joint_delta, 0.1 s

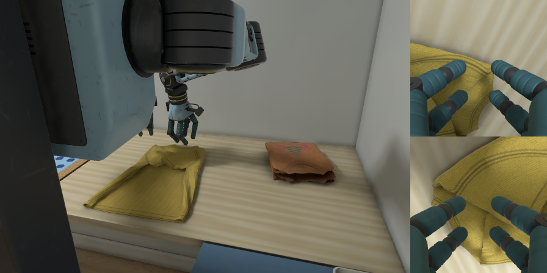R joints 82 9 -106 68 -101 69 82, 553 -31 82, 17 -5 -98, -93 32 -18, 24, tips 19 -20 131, 19 20 131, -19 20 131, -19 -20 131. L joints 80 24 -99 74 -105 72 78, 569 121 92, 16 5 -99, 91 39 17, 24, tips 19 20 131, 19 -20 131, -19 -20 131, -19 20 131. Torso joints 755. Base. Camera -325 -361 465, 89 26 -38, 27 -96 -2

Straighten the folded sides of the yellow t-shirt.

R496519509551519525600499i500500500r500500500 L500548512557520528602501t500500500i500500500m500500500r500500500 B500500500
